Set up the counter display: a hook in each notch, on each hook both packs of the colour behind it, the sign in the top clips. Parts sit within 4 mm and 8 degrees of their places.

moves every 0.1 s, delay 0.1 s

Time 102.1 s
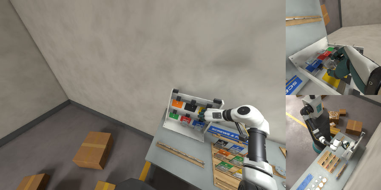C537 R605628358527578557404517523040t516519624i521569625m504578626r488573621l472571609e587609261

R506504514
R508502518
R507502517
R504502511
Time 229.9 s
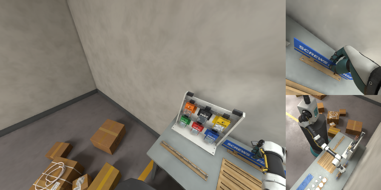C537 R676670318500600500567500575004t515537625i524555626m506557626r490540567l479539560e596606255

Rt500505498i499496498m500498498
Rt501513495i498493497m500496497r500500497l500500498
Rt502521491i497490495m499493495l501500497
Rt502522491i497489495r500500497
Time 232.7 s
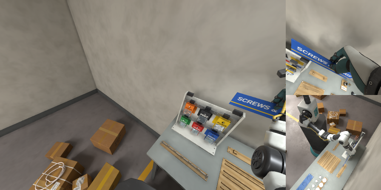C537 R649578338501600500567500575000t515540624i525552626m506553625r490542556l478542551e589582280

R455501537
R454501538
R455500537
R455500537
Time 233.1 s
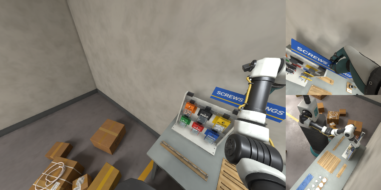C537 R631579354500600500567500575000t515540624i525552626m506553625r490542556l478542551e575580289

R458500534
R462501530500500500500t504521491i496487495r499501499
R471500523
R479499516
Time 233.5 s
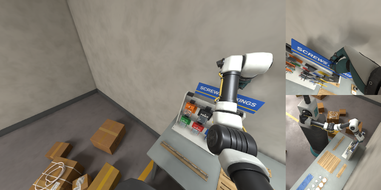C537 R617580366501600500567500574000t515540624i525552626m506553625r490542556l478542551e566577293

R487499509
R493498504
hold
hold
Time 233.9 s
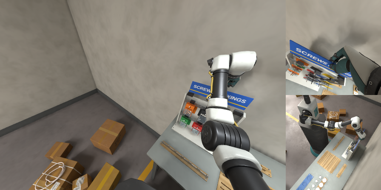C537 R611580371500600500567500574000t515540624i525551626m506553625r489543556l478542551e563574294

hold
R498504499502504498500
R499509499504507497500
R498512499503506497500
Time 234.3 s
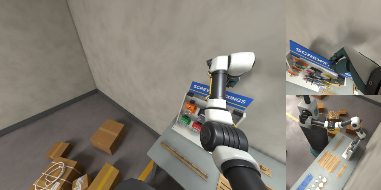C537 R611582372502600502570497571000t515540624i525551626m506553625r489543556l478542551e561577294

R499512499502504497500
R499512499
R499512499
R498509499t504522491i495487494m500492496
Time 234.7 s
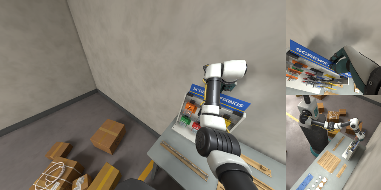C537 R612588371505600504573494568000t515540624i525551626m506553625r489543556l478542551e559583293

R498506499
R498503500
hold
hold
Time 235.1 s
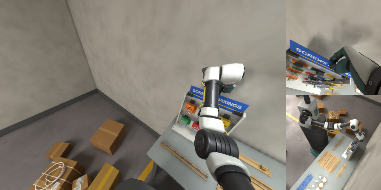C537 R612590372505600504573493568000t516540624i525551626m507553625r489543556l478542551e559584293

R498498499t503517494i496490496m499494497
Rt501506498i498497499m500498499
Rt500499500i500501500m500501500
Rt500497500i501503500m500503500
Rt500495500i501505500m500505500
Rt500490499i501512499m500510499r500498504l500498504
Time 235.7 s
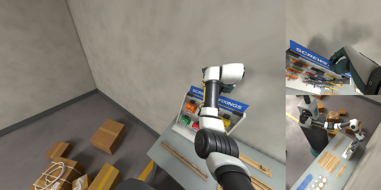C537 R611590372505600504573494568004t515536625i526554626m507556625r489543556l478542551e559584293

Rt500493500i499510500m500507500r500499503l500499503
Rt500497500i498506500r500498507l501498506
Rr500499504
Rl500500503
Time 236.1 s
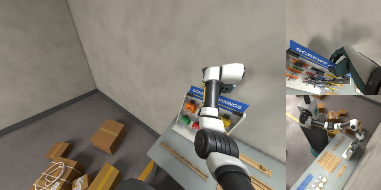C537 R611590372505600504573494568018t515530624i524563626m507563625r490540562l478539556e559584293

Rr500500502l500500502
R499494499t500494500i500506500m499506500
R498487499r500500502
R498478499t500489500i500510500m500511500r500500502l501500501
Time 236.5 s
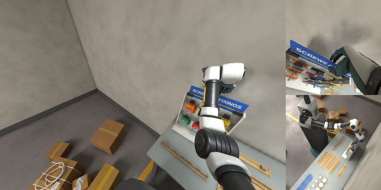C537 R612588371505600504573494568026t515526624i524568626m506568625r490540564l478539558e559583293

R496470498t500490500i500509500m500509500l501500501
R492467492t500493500
R485471485
R482478481
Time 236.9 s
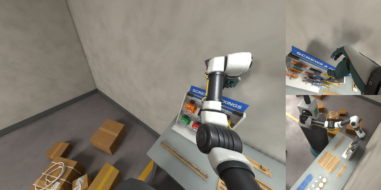C537 R610578369505600504573493568044t515517624i524576626m506576625r490540565l479539559e559578294

R483483482
R486487485
R490491490
R494495495
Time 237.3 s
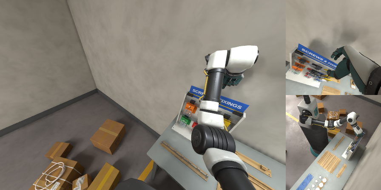C537 R604572363505600504573493568045t515517624i524577626m506577625r490540566l479539559e556579295

R497497498
hold
hold
hold
